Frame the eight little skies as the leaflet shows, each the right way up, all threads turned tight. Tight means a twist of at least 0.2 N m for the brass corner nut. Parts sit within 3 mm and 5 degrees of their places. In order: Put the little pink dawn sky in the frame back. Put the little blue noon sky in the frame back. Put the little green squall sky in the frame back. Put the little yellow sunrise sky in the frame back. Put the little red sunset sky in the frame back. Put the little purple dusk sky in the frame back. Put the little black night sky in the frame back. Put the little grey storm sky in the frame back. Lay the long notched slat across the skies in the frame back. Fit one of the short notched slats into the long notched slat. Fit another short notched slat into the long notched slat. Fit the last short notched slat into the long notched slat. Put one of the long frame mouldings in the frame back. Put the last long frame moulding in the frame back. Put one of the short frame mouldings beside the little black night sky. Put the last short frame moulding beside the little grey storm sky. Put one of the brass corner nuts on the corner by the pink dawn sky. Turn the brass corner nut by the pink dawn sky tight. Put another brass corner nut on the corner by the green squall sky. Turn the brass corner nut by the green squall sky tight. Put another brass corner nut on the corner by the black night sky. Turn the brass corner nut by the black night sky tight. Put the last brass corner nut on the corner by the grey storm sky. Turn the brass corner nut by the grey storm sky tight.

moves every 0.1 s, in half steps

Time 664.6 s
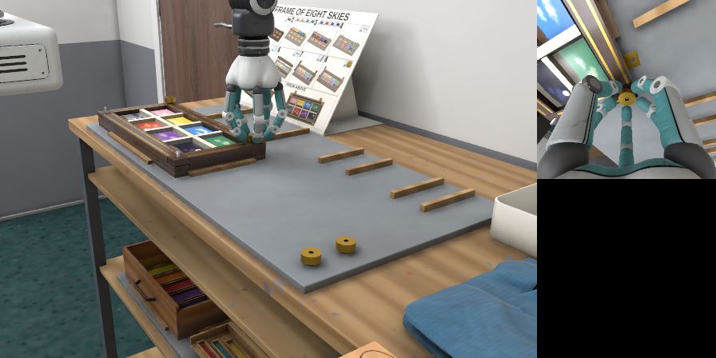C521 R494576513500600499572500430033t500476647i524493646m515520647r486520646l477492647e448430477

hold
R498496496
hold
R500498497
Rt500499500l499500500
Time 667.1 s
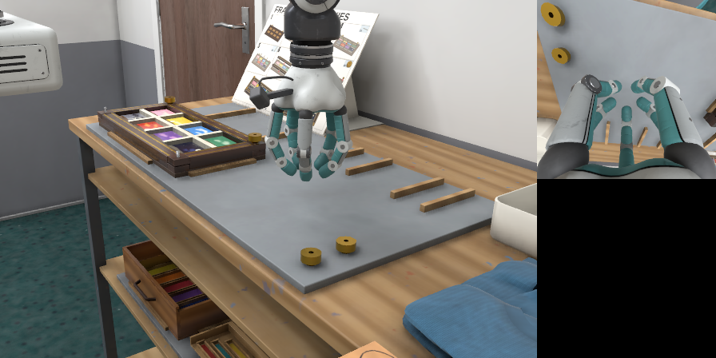C521 R517570444500600501512499599034t500475647i524493646m515520647r486520646l476492647e457425440

R527498417499426499500
R527498417499428499500
R525504420499426499500
R522512425499424499500
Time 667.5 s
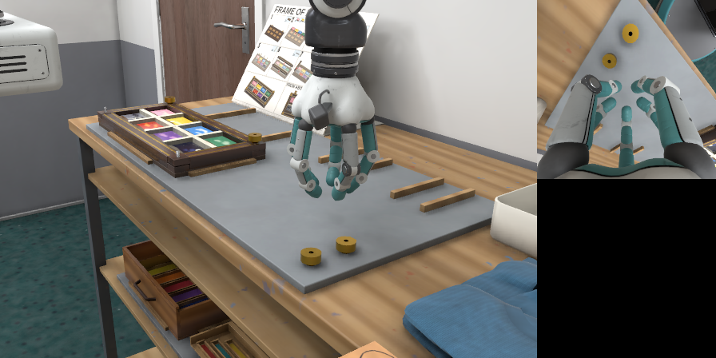C521 R523570426500600501458499591034t500475647i524493646m515520647r486520646l476492647e460428432

R519528441499424499500
R514542456500428500500
R507542471500446500500
R502528486499470499500
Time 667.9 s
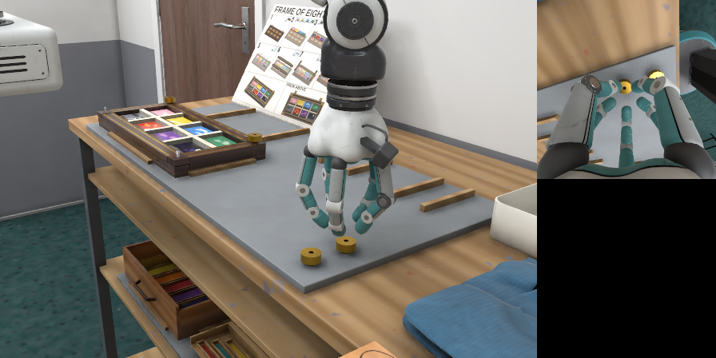C521 R526578416499600501420499559034t500475647i524493646m515520647r486520646l476492647e466435426

R498512496499486499500
R497502500
hold
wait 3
R497498503
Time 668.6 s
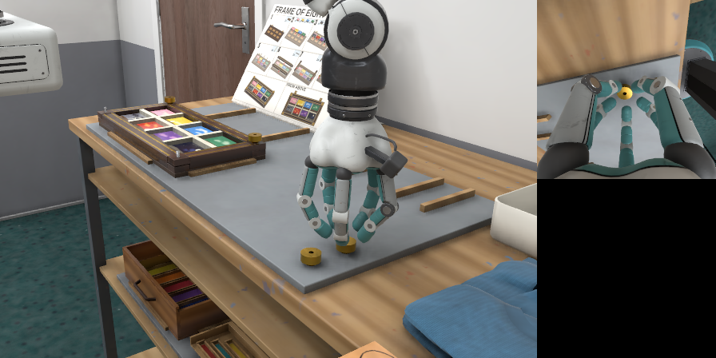C521 R527580415500600500416500554034t500475647i524493646m515520647r486520646l476492647e466436426

hold
hold
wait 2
R500502503
R502506504
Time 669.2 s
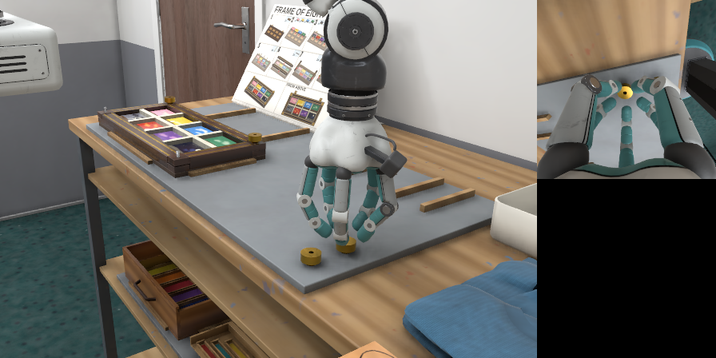C521 R527580416500600500416500554034t500475647i524493646m515520647r486520646l476492647e467436426

R500510503499498499500
R500510500
R497510500
R497508500
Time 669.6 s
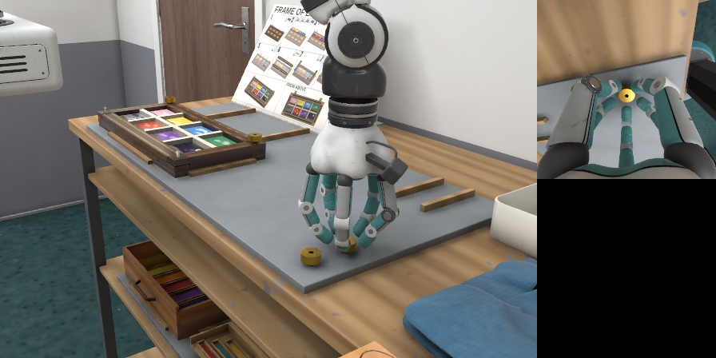C521 R527583416500600500416500554034t500475647i524493646m515520647r486520646l476492647e468438426

R497508500
R499510499
R499508499
R499504499
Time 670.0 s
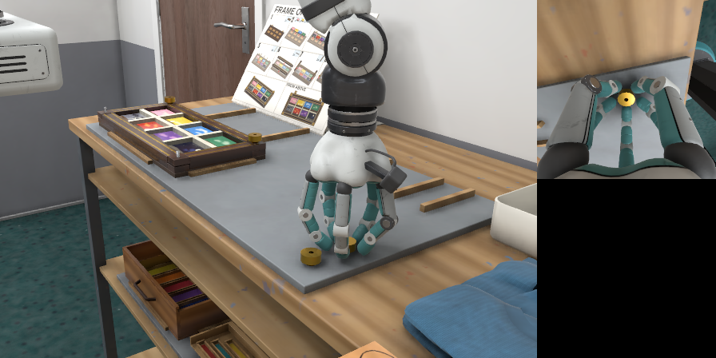C521 R527585416500600500416500554034t500475647i524493646m515520647r486520646l476492647e469439426

hold
R497498500
Rt500503500i498500500m498498500r501499500l502501500
Rt500505500i496501500m497496500r502496500l505501500
Rt500505500i496501500m497496500
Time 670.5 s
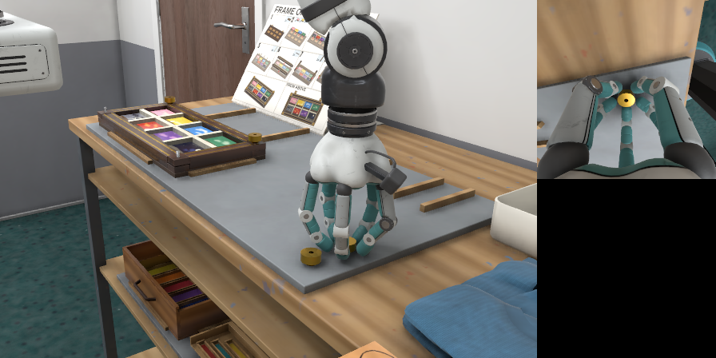C521 R527586416500600500416500554031t500477647i522493646m514519647r486519646l477493647e469439426

Rt500505500i495501500m497496500r502496500l505501500
Rt500505500i495501500m497496500r503496500l505502500
Rt500505500i495501500m497495500l505502500
Rt500501499i498501499m499498499r501499500l502501499
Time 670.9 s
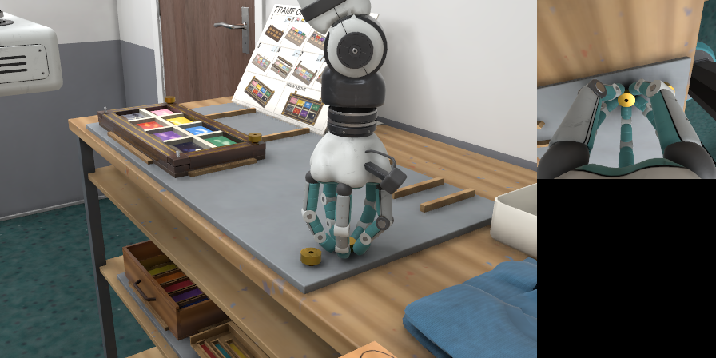C521 R527585416500600500416500554023t500481648i519494647m511516648r488516647l481494648e469439426

Rt500505497i493502496m495494496r504495497l507502496
Rt500508495i488504493m492490492r507491493l512503493
Rt500511494i486504492m491488491r508489492l515504491
Rt500510495l514504492
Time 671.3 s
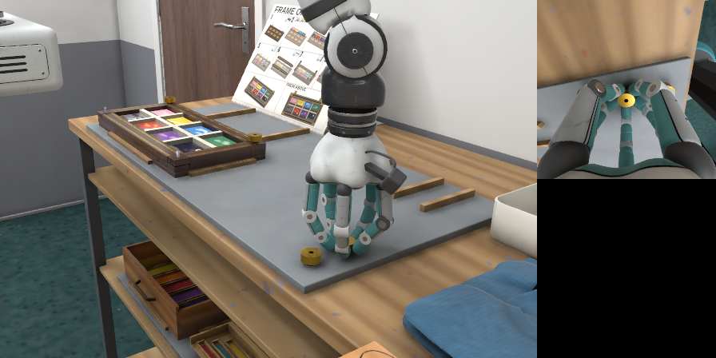C521 R527586416500600500416500554020t500482647i518494646m510514646r489514646l482494647e469439426

Rm492489493
Rr508491494
Rl514503493
hold
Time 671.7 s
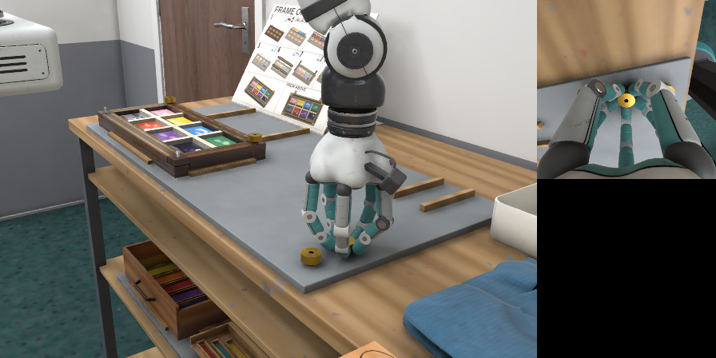C521 R527586416500600500416500554020t500482646i518494646m511514646r489514646l482495646e469439426

R496494502
R490486508
R481472521501496499500
R458446546500488500500
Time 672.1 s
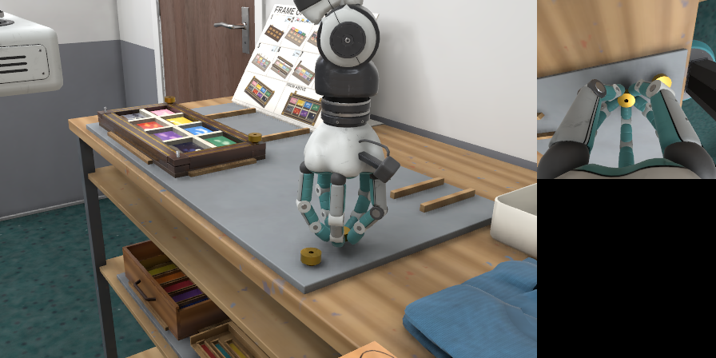C521 R524582419501600500414500552020t500482646i518494646m511514646r489514646l482494646e467437427

R434430569500482500500
R418436587500476500500
R409454596501470501500
R408478600501466501500
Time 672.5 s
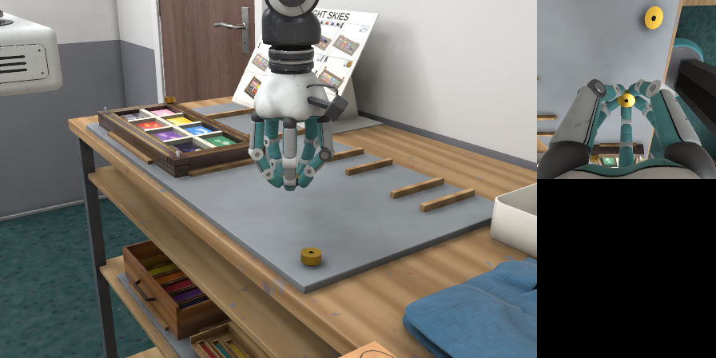C521 R507570439501600500406501534020t500482646i518494646m511514646r489514646l482494646e453422437

R407494602501462501500
R407498602501458501500
R408498600501454501500
R407500599500452500500
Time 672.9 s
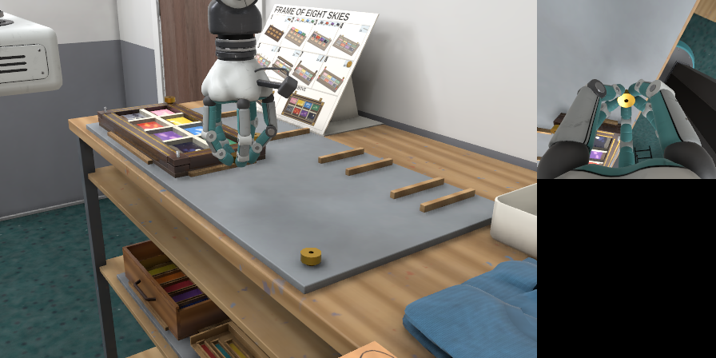C521 R487570461501600500400501503020t500482646i518494646m511514646r489514646l482494646e444416448

R407500599500450500500l514502493
R407500599501448501500
R411500597501450501500
R420502587501456501500
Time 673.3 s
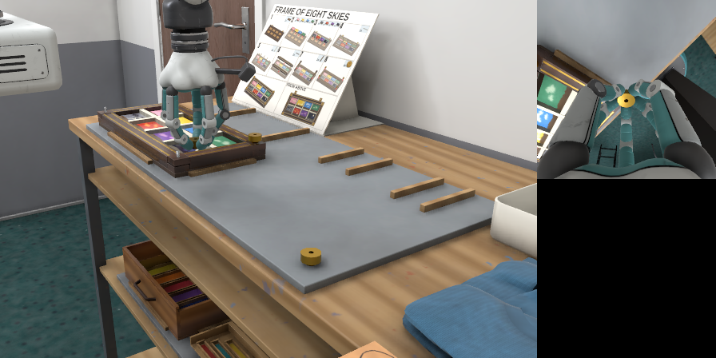C521 R468570482501600499406501466020t500482646i518494646m511514646r489514646l482494646e435414459

R435504571501464501500
R458510543503476503500
R480514519503488503500
R495510506501496501500
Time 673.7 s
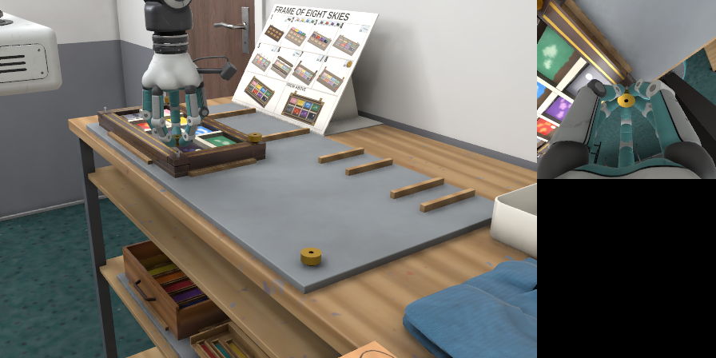C521 R460572491500600500412500452020t500482646i518494646m511514646r489514646l482494646e432415466

hold
hold
hold
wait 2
R501498496i486503492m491490493l514502492
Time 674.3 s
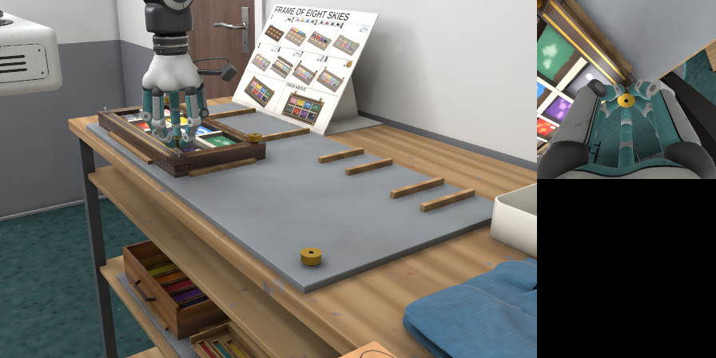C521 R460572491500600500412500452020t500482646i518494646m511514646r489514646l482494646e432415466

hold
R501498496
hold
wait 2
R498500496
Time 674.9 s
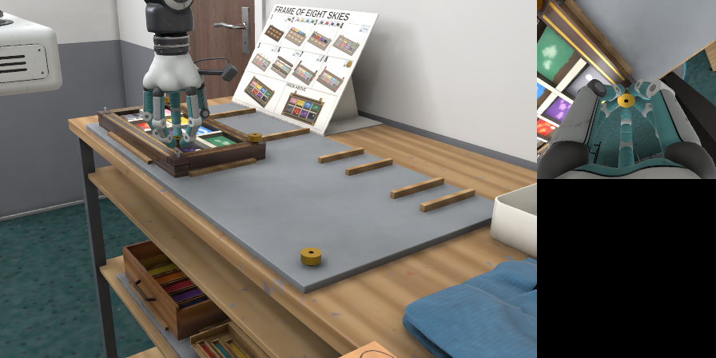C521 R461572491500600500412500452020t500482646i518494646m510514646r489514646l482494646e432415466

R498502496
R498504496
R500506497
R500508497
